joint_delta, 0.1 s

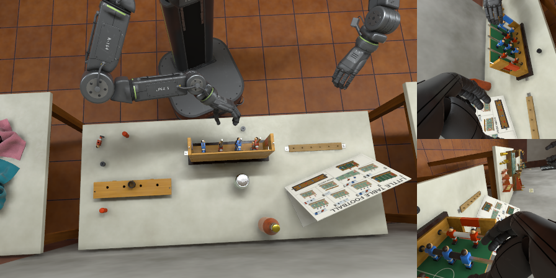R joints 54 47 -95 121 1 -48 17, 456 -75 871, 62 -17 -77, 28 96 1, 43, tips 12 11 105, 17 67 106, 3 66 106, -10 67 102, -23 69 92. L joints 99 77 -113 105 113 -39 -69, 502 321 990, 33 8 -94, -26 97 0, 50, tips 13 -8 105, 18 -71 105, 3 -71 105, -11 -71 102, -23 -73 92. Torso joints 775. Base. Camera 707 -250 1946, -20 8 -98, 40 92 0

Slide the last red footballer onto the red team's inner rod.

R542633501587625527512499t500500500i500500500m500500500r500500500l500500500 L500500500500500499500501t500501500i500500500m501500500l500500500 B500500500
